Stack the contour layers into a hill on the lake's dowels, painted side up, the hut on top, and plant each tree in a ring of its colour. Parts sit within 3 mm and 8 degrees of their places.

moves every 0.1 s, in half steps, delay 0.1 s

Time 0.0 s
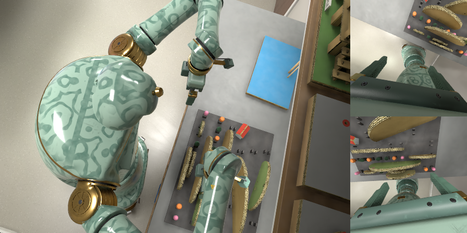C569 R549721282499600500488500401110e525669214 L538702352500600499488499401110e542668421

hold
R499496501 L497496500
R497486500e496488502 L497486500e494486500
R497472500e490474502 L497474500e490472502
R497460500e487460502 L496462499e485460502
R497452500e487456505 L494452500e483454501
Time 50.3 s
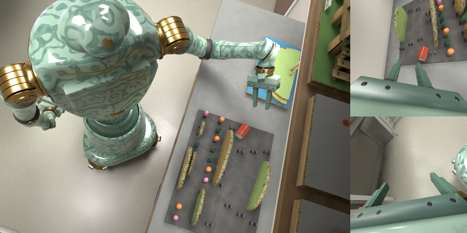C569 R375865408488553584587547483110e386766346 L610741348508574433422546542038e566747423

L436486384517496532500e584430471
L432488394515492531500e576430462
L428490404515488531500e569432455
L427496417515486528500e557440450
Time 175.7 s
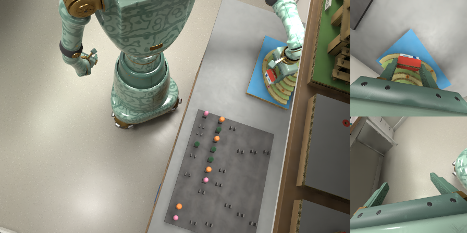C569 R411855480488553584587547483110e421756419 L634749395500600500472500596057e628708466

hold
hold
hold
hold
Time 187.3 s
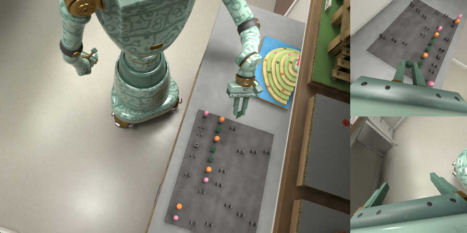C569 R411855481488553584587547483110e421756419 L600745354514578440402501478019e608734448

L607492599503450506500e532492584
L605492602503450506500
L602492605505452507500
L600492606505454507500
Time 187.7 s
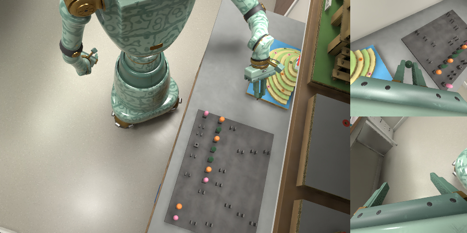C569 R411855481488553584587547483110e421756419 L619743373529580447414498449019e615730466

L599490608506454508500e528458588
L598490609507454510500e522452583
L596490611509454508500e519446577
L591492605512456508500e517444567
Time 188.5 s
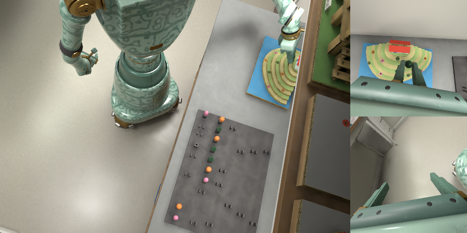C569 R411855481488553584587547483110e421756419 L654740412543587477456499410019e622712493

L525500529503488503500
L512500514
L503500506503498500500
hold
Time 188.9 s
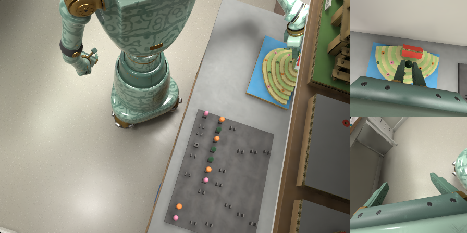C569 R411855481488553584587547483110e421756419 L658740416543588481461500408019e622711495

L500498500
hold
hold
hold
L503504497502500504500
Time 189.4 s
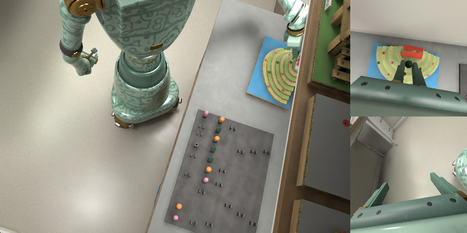C569 R411855481488553584587547483110e421756419 L658739416543588482461500408019e622711495

L507508495505500507500
L508516497506500508500
L507522498505500507500
L503524497
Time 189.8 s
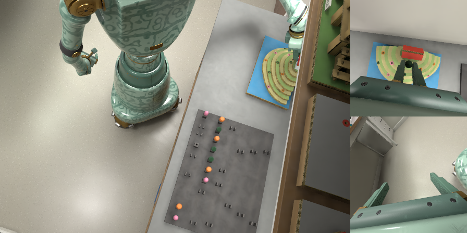C569 R411855481488553584587547483110e421756419 L659742416539591484461501408019e623710493

L500520500
L500516500
L500514500
L500514500
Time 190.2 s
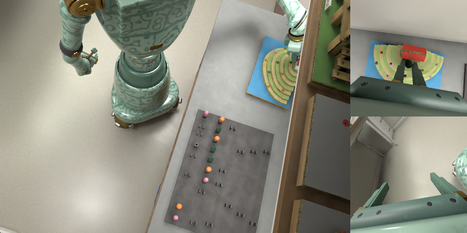C569 R411855481488553584587547483110e421756419 L659746416538591485461501408019e622712493

L500512500
L500506500
hold
L500502500
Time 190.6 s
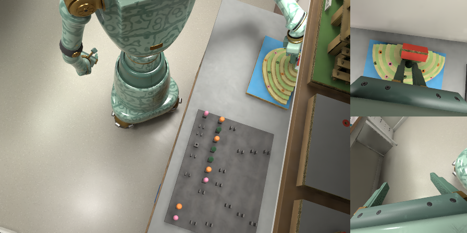C569 R411856481488553584587547483110e421756419 L659748416538591485461501408019e622713493

hold
L500502500501500501508
hold
L500498500500500500500
L496490502e500500500
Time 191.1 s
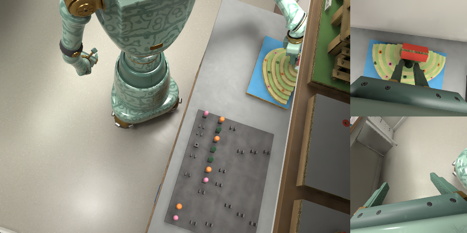C569 R411855481488553584587547483110e421756419 L659749416538591485461502408027e622713492

L493478502e501494501
L489462503
L485448505499502499500
L480450498496508499500
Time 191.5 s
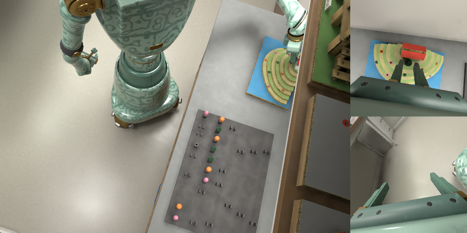C569 R411855481488553584587547483110e421756420 L657741416538591484460501408027e623709493

L474460487491514498500
L462474468489522498500e496516496
L447486448484532499504
L431504428483542498500
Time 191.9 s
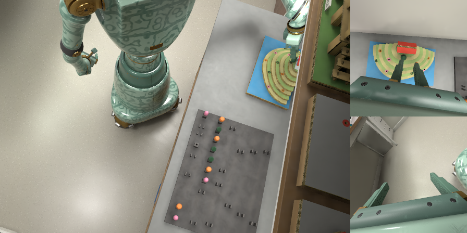C569 R411855481488553584587547483110e421756420 L649735410536589471446494416030e623710493

L419520414484546499509e484558461
L413528403487546499500e483564441
L411532396491546498500e481562426
L408530393494546497500e480558413
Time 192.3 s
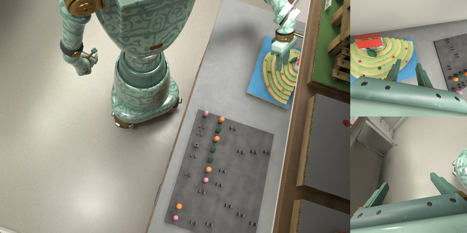C569 R411856481488553584587547483110e421756420 L632741390524585454422489439039e619722482

L409526395497544497500e476550405
L408526393500542497500e472544398
L411524396500538497500e466536398
L410522397501538496500e461528398
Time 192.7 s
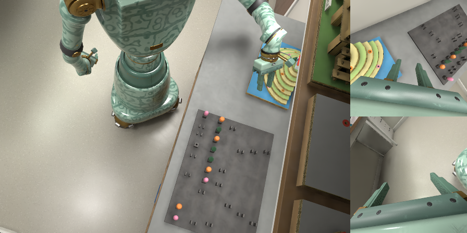C569 R411855481488553584587547483110e421756419 L615746371512585448408490462039e614732461

L407522398501538496500e458520398
L404522398503536494500e452514399
L407522403504534493500e449506404
L409524410504534493500e448500411
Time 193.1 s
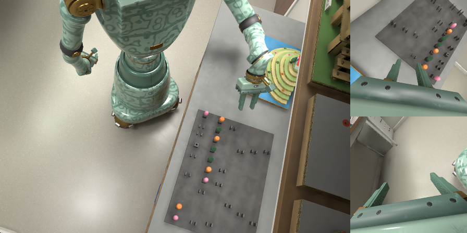C569 R411855481488553584587547483110e421756419 L595750350501586448401493487039e604734440

L415526421504532493500e450496421
L427528438505526494500
L443528453505520494500
L463522472504514496500
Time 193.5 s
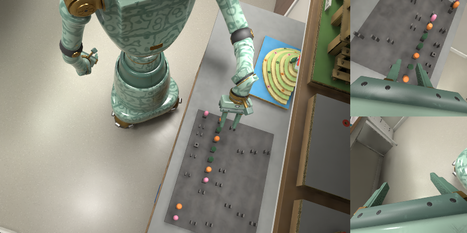C569 R411855481488553584587547483110e421756419 L577756334494588453401498510039e595733426

L480516484503508497500
L490508493
hold
hold
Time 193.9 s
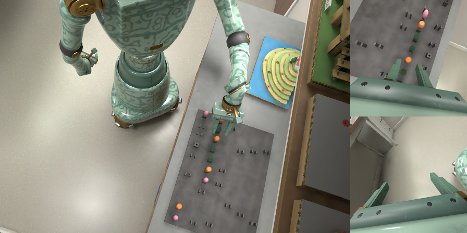C569 R411855481488553584587547483110e421756419 L574759332493589454401500514039e593733424

hold
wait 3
L501508496
L501518493499500499496
L499532486
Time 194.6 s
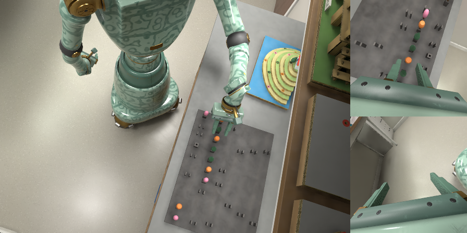C569 R411855481488553584587547483110e421756419 L574761331494588454401500514035e592733424

L499542483499500499494
L499538486
L500526492
L498512496
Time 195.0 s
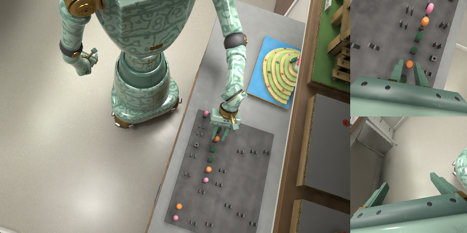C569 R411855481488553584587547483110e421756419 L574768328494588453401501514029e590734423

hold
hold
L500500500500500500489
hold
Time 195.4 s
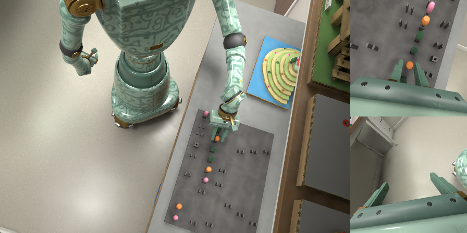C569 R411855481488553584587547483110e421756419 L574769328494588453401501514020e590734423

hold
hold
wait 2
L500490500
L499478501
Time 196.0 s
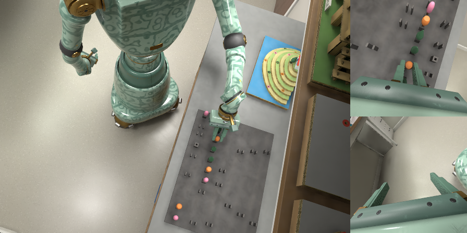C569 R411855481488553584587547483110e421756419 L574769328494588453401501514020e590734423

L500462503
L503450503500498503500
L514450505500494503500
L529456510500490506500
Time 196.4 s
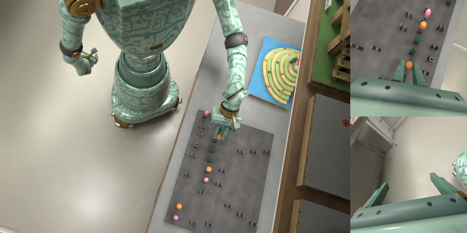C569 R411855481488553584587547483110e421756419 L575760328494588453401500513020e591732422

L553460522500482508500
L574464538503474511500
L586470560505466513500
L592474577508462512500
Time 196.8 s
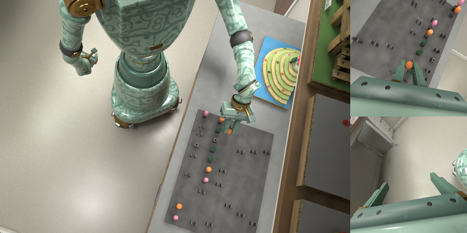C569 R411855481488553584587547483110e421756419 L587752334495588453400493497020e599730428

L596480591510458509500
L593484597512454508500e549494567
L589486598513450507500e545490569
L584488594510450504500e544484568
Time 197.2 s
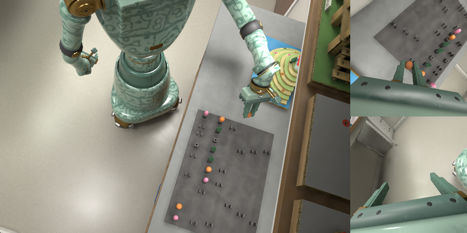C569 R411855481488553584587547483110e421756419 L606748352503591459407488466020e610729442

L580492590510450501500e541480568
L577494590510448498500e538478565
L576494586507448495500e534476564
L571498585505448494500e528476564
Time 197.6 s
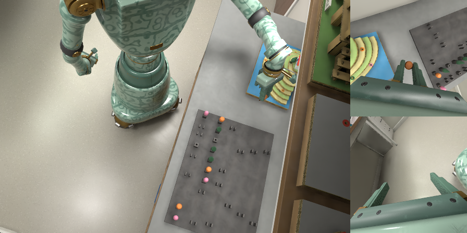C569 R411855481488553584587547483110e421756419 L623746371518593468426491434020e618725456

L568498582504448493500e525474561
L567500581504450493500e521474557
L567500578504450490500e518474554
L562500574502452489500e513474550
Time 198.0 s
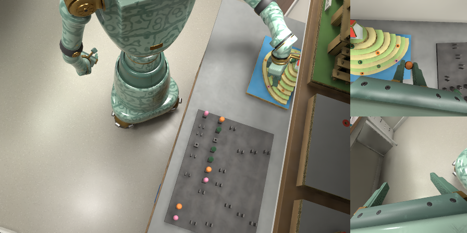C569 R411855481488553584587547483110e421756419 L640746390535592481458497409020e623720468

L555500567502456489500e510476545
L543500556501464490500e507480534
L528498537501476493500
L518500522501486496500
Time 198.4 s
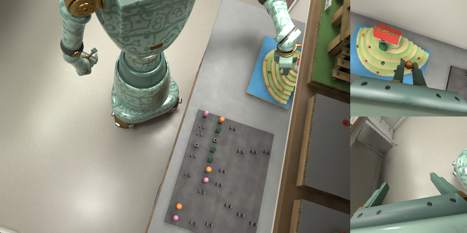C569 R411855481488553584587547483110e422756420 L649746401544589491482500402020e624715476

L507500510
hold
hold
hold
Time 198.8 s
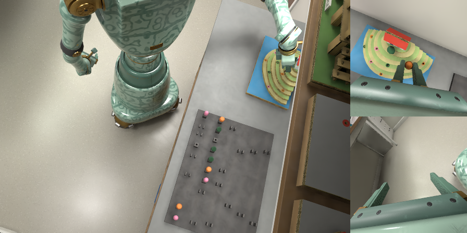C569 R411855481488553584587547483110e422756420 L650745403546589494486500401020e624715477

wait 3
L501506501503500497500
L503514503507498495500
L503522503
L501522501501500499500
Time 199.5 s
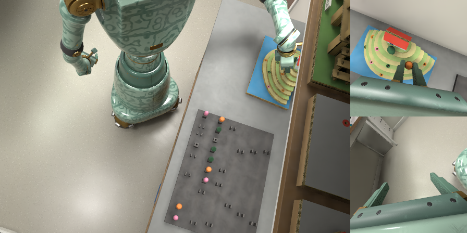C569 R411855481488553584587547483110e422756420 L651748403548588497487504401020e624716476

L500522500
L500518500
L500516500
L500514500
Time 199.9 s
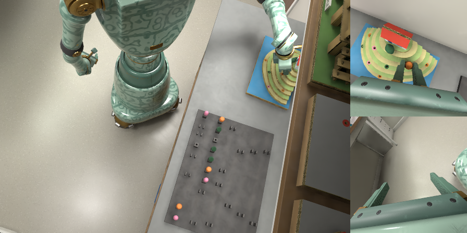C569 R411855481488553584587547483110e421756420 L651752403548588496486503401020e623718476

L500508500
hold
hold
L500500500500500500507
hold
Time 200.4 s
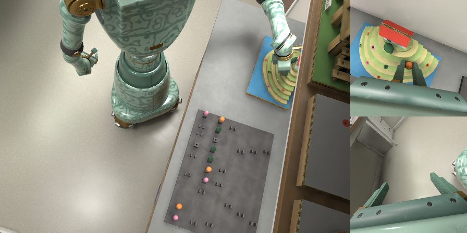C569 R411855481488553584587547483110e422756420 L651753403548588496486503401020e623718476

hold
hold
L499498501
L496490502
